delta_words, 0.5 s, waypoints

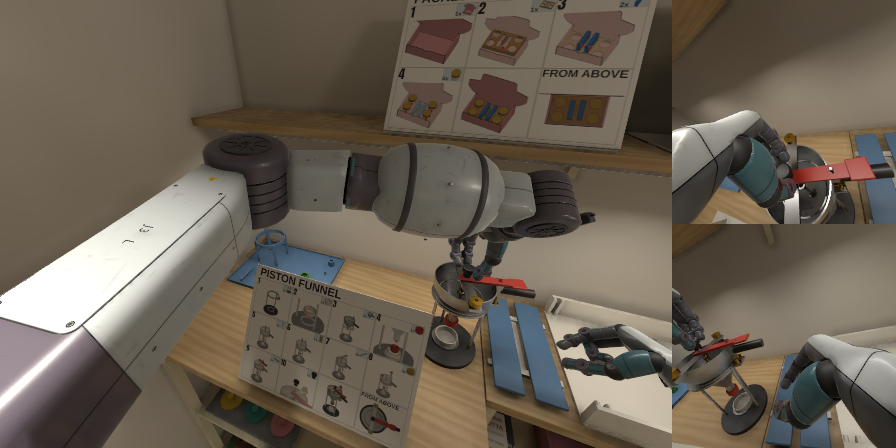R 491 521 329, -68 65 34, 46 0 89, 10, tips 21 37 153, 23 80 154, 8 54 93. L 318 408 477, 2 100 0, 18 0 -98, 29, tips 22 -33 153, 30 -83 155, 5 -82 154. Base. Camera 695, 0 52 85, 100 0 0

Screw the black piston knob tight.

R right 0 open 1t500500500i500500500m500500500 L right 0 ccw 13 tipleft 1t500501500i501501500m500501500 B499500500
